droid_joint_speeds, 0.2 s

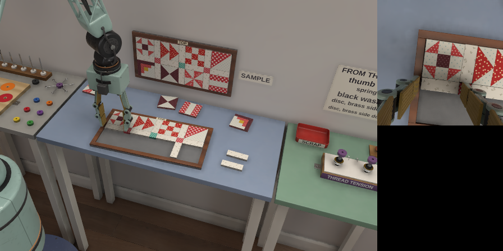R joints 32 24 139 0 17 -35, 437 -260 45, 0 0 -100, 6 -100 0, 82. Torso joints 56. Base. Camera -482 -810 972, 72 20 -67, 30 -95 3

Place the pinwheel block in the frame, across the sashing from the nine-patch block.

[-0.07, -0.10, -0.06, 0.00, 0.16, 0.07, 0.50, 0.000, 0.000, 0.000, 0.00]
